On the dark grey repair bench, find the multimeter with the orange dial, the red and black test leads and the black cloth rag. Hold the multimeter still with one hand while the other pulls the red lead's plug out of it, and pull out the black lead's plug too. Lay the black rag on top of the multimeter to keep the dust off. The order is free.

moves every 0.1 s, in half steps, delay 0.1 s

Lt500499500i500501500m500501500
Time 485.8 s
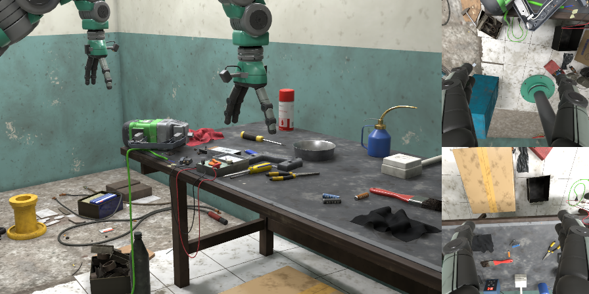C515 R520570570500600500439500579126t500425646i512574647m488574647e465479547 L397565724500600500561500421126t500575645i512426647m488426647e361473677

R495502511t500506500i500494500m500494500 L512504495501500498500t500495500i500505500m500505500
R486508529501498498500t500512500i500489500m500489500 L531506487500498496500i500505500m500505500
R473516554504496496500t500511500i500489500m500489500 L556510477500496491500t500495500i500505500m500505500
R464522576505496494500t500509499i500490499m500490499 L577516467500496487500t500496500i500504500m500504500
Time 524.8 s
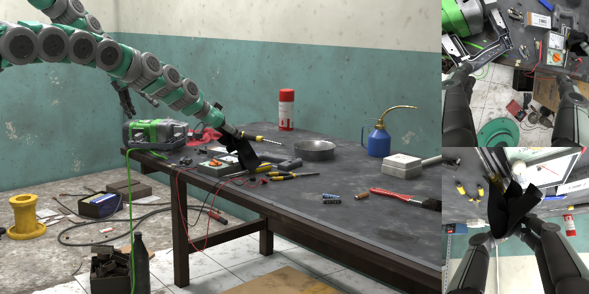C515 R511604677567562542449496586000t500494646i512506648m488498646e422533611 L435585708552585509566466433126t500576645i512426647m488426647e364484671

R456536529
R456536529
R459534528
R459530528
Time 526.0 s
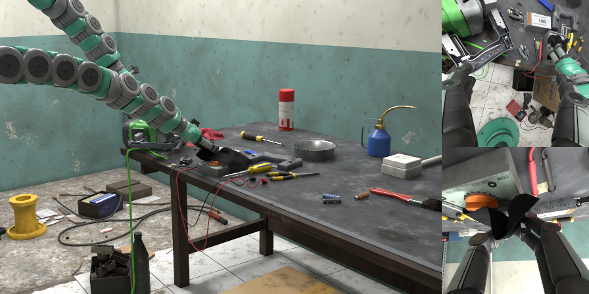C515 R495617688567561542449496586000t500494646i512506648m488498646e408546619 L435585708552585509566466433126t500576645i512426647m488426647e364484671

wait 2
Rt500518490i500482491m500490494
Rt500504496i500496496m500504499
Rt500480501i500519500m500522502
Rt500470501i500528500m500535502
Rt500464501i500533500
Rt500477499m500526500
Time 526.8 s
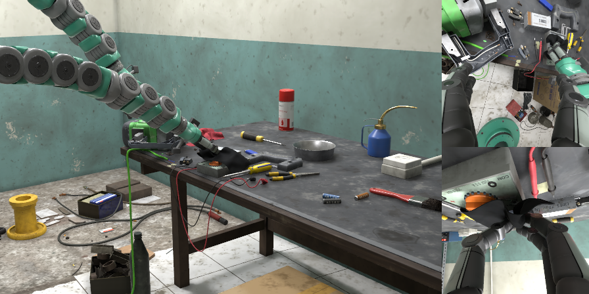C515 R495617688567561542449496586020t500480646i512519648m488515647e408546619 L435585708552585509566466433126t500576645i512426647m488426647e364484671

Rt500489499m500515499
Rt500497499
hold
hold
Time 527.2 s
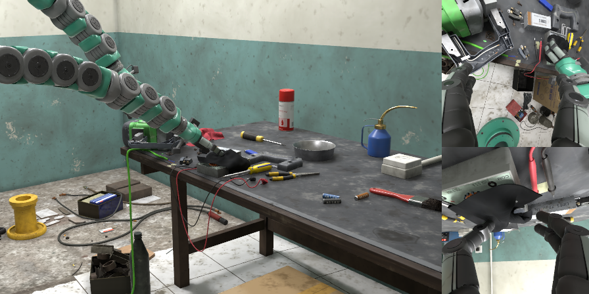C515 R495617688567561542449496586065t500458646i512541647m488540647e408546619 L435585708552585509566466433126t500576645i512426647m488426647e364484671

hold
R499498502
hold
R499498502
R497498501
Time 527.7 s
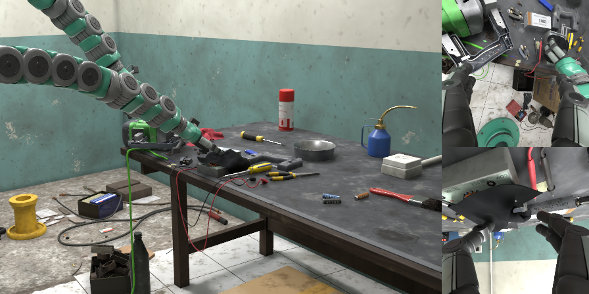C515 R495617688567561542449496586066t500458645i512541647m488541647e408546619 L435585708552585509566466433126t500576645i512426647m488426647e364484671

R496498503499500502500
R494496504498500504500
R496494504495500506500
R493494505493500510500
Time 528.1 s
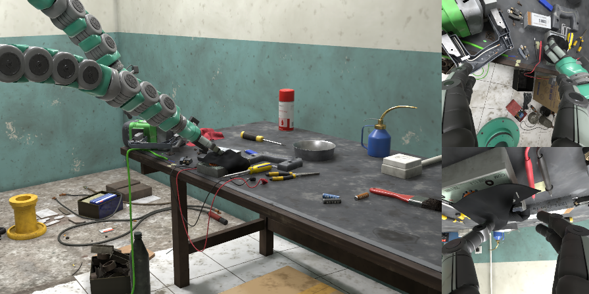C515 R494616689566563541449496586066t500458645i512541647m488541647e408545619 L435585708552585509566466433126t500576645i512426647m488426647e364484671

R496492504492500512500
R498488504490500515500
R501478503489500517500
R504470500488500519500
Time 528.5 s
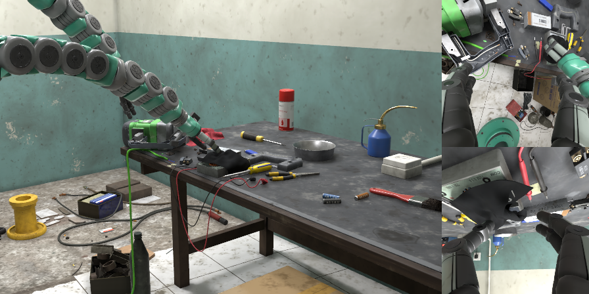C515 R493615689560571537450497587066t500458645i512541647m488541647e413538621 L435585708552585509566466433126t500576645i512426647m488426647e364484671

R506460501486500522500
R505454498485500526500
R500442500488498523500
R500438500490498520500
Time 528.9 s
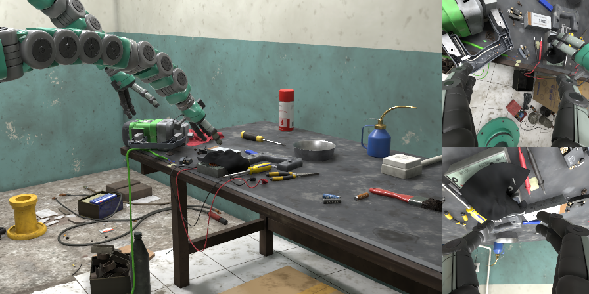C515 R494606689549582530451498587066t500458645i512541647m488541647e423529621 L435585708552585509566466433126t500576645i512426647m488426647e364484671

R501444498493500514500
R500462500495500509500 L500500500
R500480500497500505500
hold
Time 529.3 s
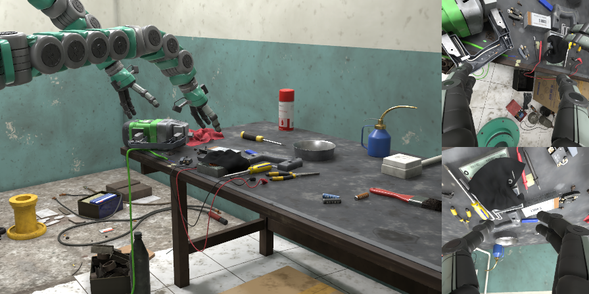C515 R494596689541587526450497587066t500458645i512541647m488541647e428526620 L435585708552585509566466433126t500576645i512426647m488426647e364484671

hold
hold
hold
R501498498
R497492483e487468495
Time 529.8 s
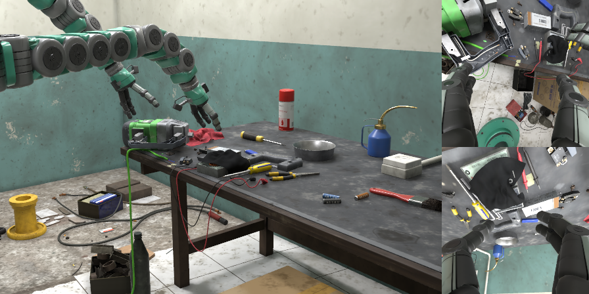C515 R494596689541588526450497587066t500458645i512541647m488541647e428527620 L435585708552585509566466433126t500576645i512426647m488426647e364484671

R493486465
R488482449
R489480438498500499500
R483476436
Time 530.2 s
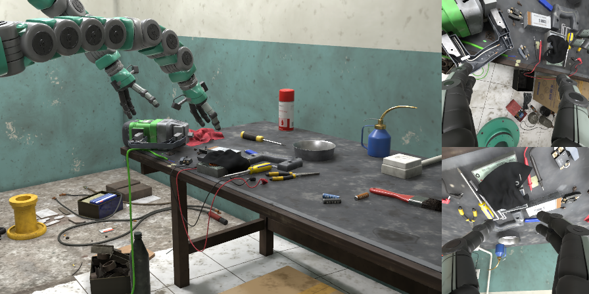C515 R493594683541587526450497587066t500458645i512541647m488541647e426516616 L436585708552585508566466433126t500576645i512426647m488426647e364484671

R483472427 L500500500
R482470417
R483468406
R481466401 L500500500
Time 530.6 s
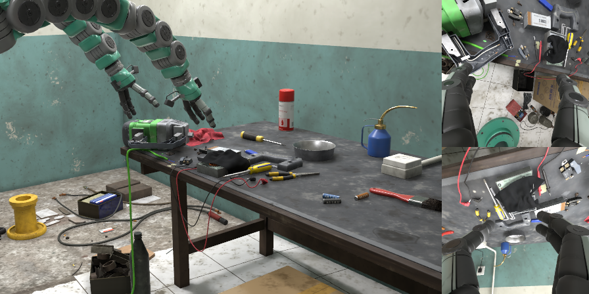C515 R489588668542587527450498586066t500458645i512541647m488541647e425498605 L436586708552585508566466433126t500576645i512426647m488426647e364484671

R483466410
R488476427
R494484454
R499492479
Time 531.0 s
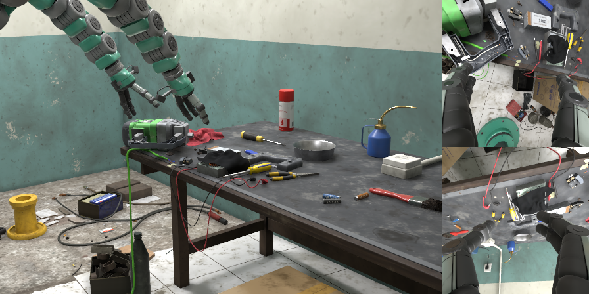C515 R485582650542587527450498586066t500458645i512541647m488541647e426484590 L436586708552585508566466433126t500576645i512426647m488426647e364484671

hold
hold
hold
hold
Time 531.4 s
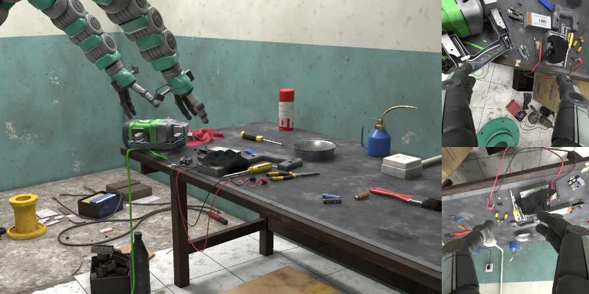C515 R485581648541587526450498587066t500458645i512541647m488541647e426482588 L436586708552585509566466433126t500576645i512426647m488426647e364484671

hold
hold
hold
hold
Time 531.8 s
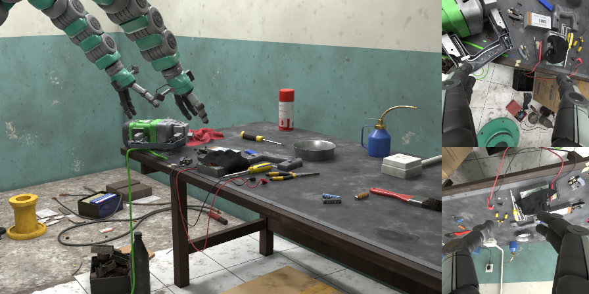C515 R485581648541587526450498587066t500458645i512541647m488541647e426482588 L436586708552585509566466433126t500576645i512426647m488426647e364484671

hold
hold
hold
hold
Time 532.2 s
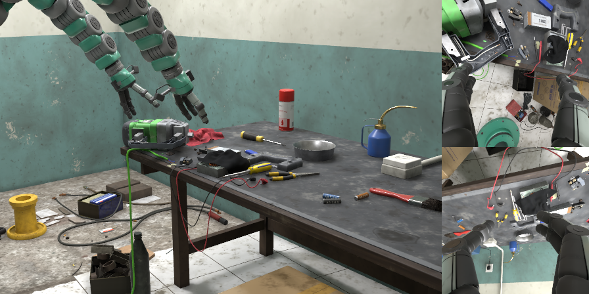C515 R485581648541587526450498587066t500458645i512541647m488541647e426482588 L436586708552585509566466433126t500576645i512426647m488426647e364484671

done
